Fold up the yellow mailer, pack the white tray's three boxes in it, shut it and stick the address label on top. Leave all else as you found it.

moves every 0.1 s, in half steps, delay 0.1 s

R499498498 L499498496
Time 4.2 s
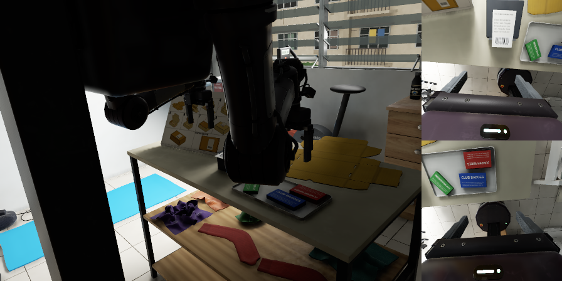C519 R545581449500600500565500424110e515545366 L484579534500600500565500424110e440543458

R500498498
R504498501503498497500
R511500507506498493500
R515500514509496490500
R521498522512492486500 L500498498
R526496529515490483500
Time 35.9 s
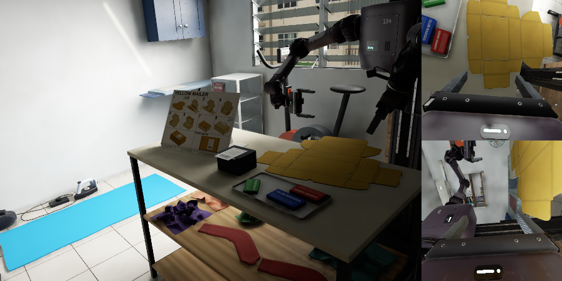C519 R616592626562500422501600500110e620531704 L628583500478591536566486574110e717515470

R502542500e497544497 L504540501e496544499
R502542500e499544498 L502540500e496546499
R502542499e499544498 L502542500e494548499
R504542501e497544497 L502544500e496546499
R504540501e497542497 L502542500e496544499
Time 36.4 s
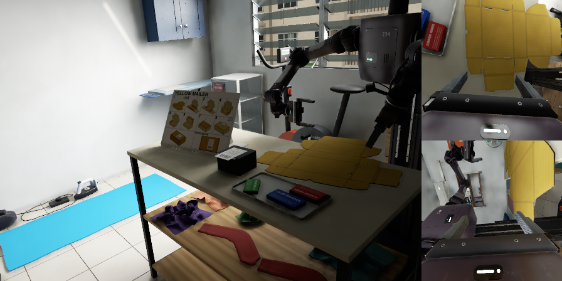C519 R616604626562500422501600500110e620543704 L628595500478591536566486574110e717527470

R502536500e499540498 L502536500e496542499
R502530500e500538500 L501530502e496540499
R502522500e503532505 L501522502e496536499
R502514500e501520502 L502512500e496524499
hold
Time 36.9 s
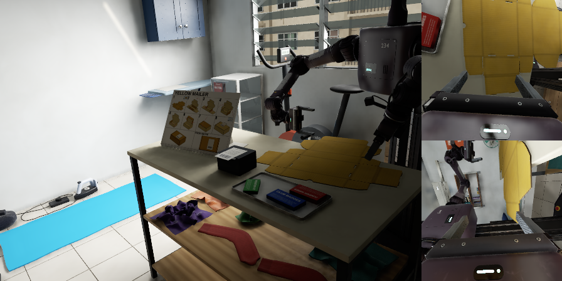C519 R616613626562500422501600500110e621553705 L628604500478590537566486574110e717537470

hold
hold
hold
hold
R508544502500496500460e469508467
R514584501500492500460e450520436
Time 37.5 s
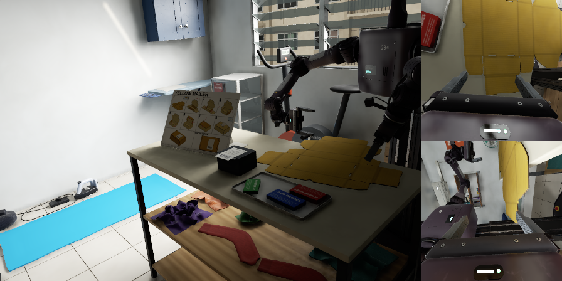C519 R616615626562500422500600500110e618555702 L628605500478591536566486574110e717538470

R523582491500494502460e468536447
R536564480 L502500500
R543538476
R544516474500500500460
R542506473500500500460
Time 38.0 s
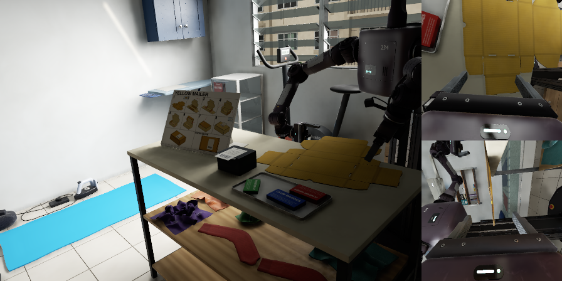C519 R623632622565500424500600500086e616563696 L628605500478591536566486574110e717538470

R537502474502500500460
R522500485502500500469
R507498496500500502500
hold
R501500502500500500474
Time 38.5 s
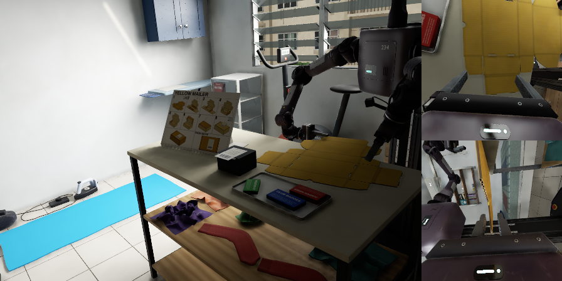C519 R631633617566500425500600500026e622566699 L628605500478591536566486574110e717538470

hold
hold
hold
R506500500500502500500 L503506505500500500460
R527500490500508500500 L510538517500496500460
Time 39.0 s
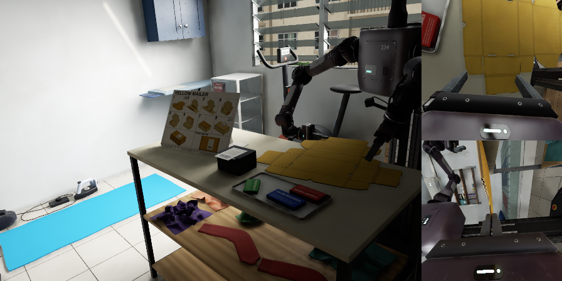C519 R631633617566500424500600500002e622566700 L628605500478591536566486574110e717538470

R550500484500514500500 L518564527500492502460
R560498482500518500500 L517546521500494502500
R561498480500520500500 L508514508500498502461
R559500480500520500500
R557500479500518500500
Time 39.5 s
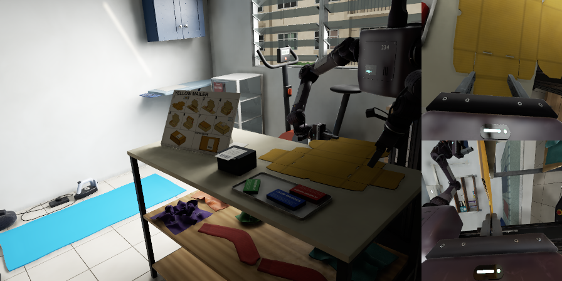C519 R643633613555500416500600500002e635566709 L631615504476590535564487576066e719538471

R557498479500518500500
R558498482500518500500
R558500482500518500500
R554500483500516500500
R533498490500510500500
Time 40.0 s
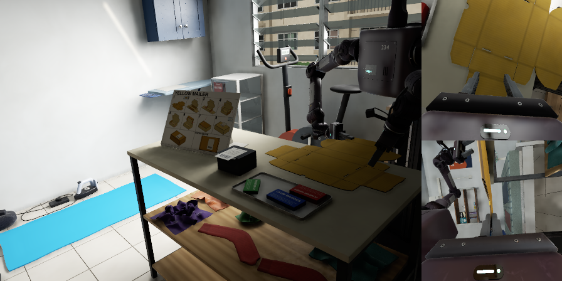C519 R658633607538500408500600500002e646565715 L630615504476590535564487576056e719538471

hold
R502500500
hold
hold
hold
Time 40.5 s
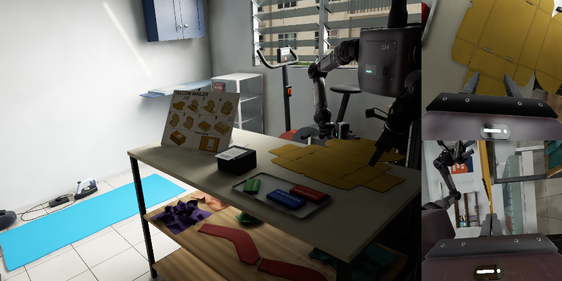C519 R663633606534500406500600500002e648565716 L630615504476590535564487576056e719538471

R501500502
R501502504
hold
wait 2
R502500500500500500512 L487514501505514514500
R499500504500498500500 L475532502509530529500
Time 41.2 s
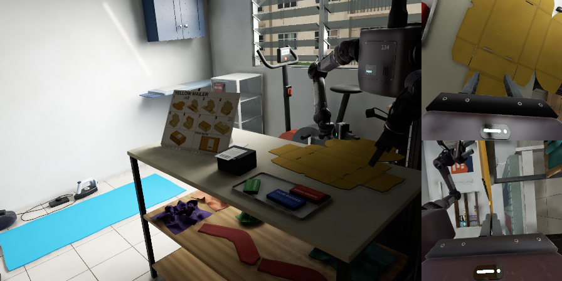C519 R663633606534500406500600500002e648565716 L630615504476590535564487576056e719538471

R488498522500492500500 L473540501512534534500
R478502540504488501508 L477540502511530530500
R475516541516484508500 L485544502506518518500
R479530534529482518490 L495546503502506509500
R488542522541482525500 L500538502
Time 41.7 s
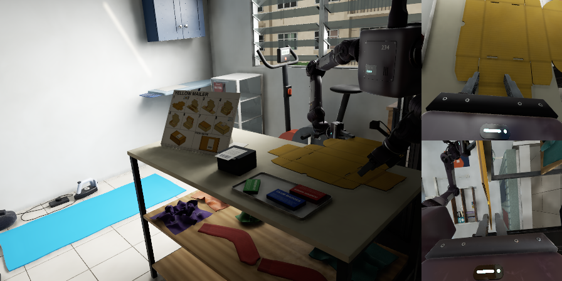C519 R658636613544510411495600509006e644560717 L624627504466579551583499556056e717543471

R498548508548484529500 L502530500
R514534487538490520500 L502524500
R526518470522494510500e490514491 L502532499
R532506454511496505500
R529496443 L502534500
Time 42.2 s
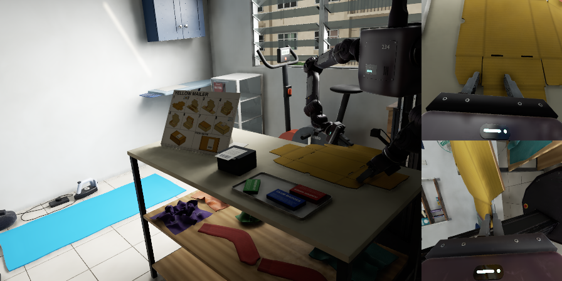C519 R660644613548542423476591535005e642558716 L624631504465578552583501555056e716545471

R515492450
R499490463
hold
hold
R495496486498502501500
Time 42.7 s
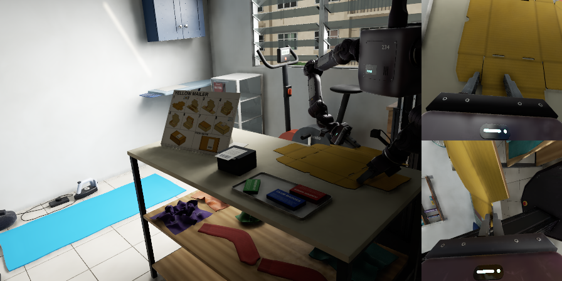C519 R665645609549545425476589538005e642561715 L623631503465578551583501556055e716545471

R500500500500500500519
R501502502
L507532514499500498500
hold
hold
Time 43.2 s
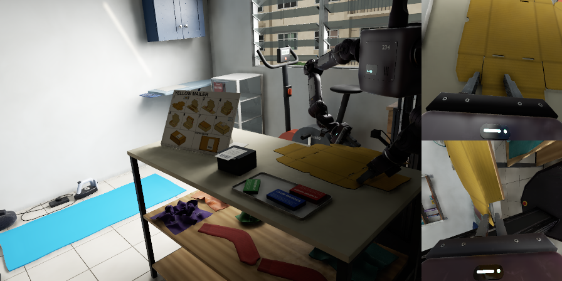C519 R665645610549545425475589537021e642561715 L623631503465578552583500556055e716545471

hold
R498498501
R487494517
R475490535
R471486542
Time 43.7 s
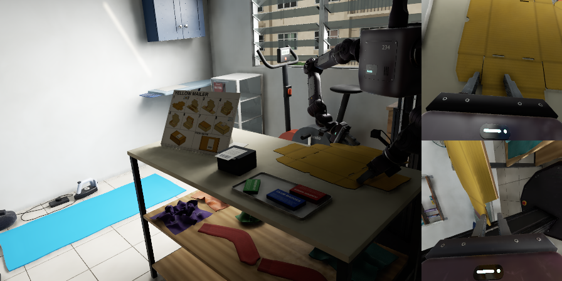C519 R663644612549545425475589538024e642559716 L623631503465578552583501556055e716545471

R474486539
R484492523
hold
hold
hold
hold
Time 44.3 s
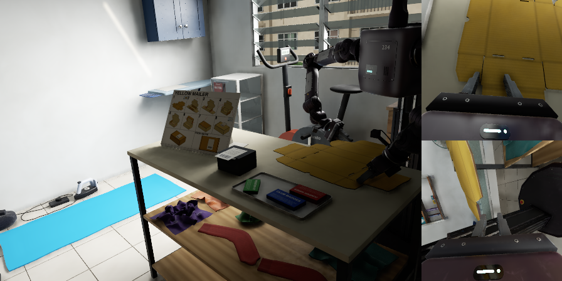C519 R659642619549545425476589538024e642552718 L623631503465578552583500556055e716545471

R498500500
R496500499
hold
hold
R498500500
hold
R498500500500500500476
R500500500
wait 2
